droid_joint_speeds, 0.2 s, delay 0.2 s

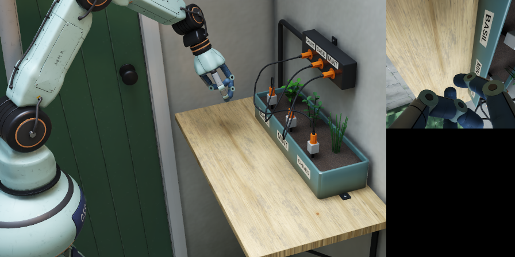R joints -36 29 94 -40 51 85, 512 235 159, 36 -29 -89, 83 -35 44, 20, tips 0 27 99, 11 7 146, -12 6 146. Torso joints 291. Camera 403 -1213 985, 0 84 -54, 99 -6 -8

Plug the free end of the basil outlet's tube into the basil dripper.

[0.71, -0.48, 0.60, 0.97, -0.67, -1.32, 0.85, 0.000, 0.005, 0.005, 0.000, 0.000, 0.000, 0.000, 0.000, 0.000, 0.000]
